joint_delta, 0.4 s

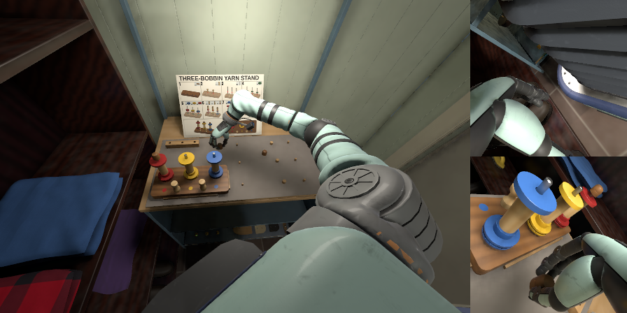R joints 42 57 -37 80 124 -84 -39, 495 -282 931, 0 -1 -100, 17 99 -1, 15, tips 13 24 104, 20 50 105, 4 54 106. L joints -16 14 -31 41 -37 4 38, 39 246 467, -25 13 -96, -85 44 28, 81, tips 13 10 103, 18 -89 104, 3 -90 105. Torso joints 312. Base. Head -36 48. Camera 85 -47 1437, 50 -39 -77, -58 -81 3

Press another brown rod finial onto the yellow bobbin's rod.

R569507461641393582771485t501516495i499493498m500491496 Lt500500500 B500500500
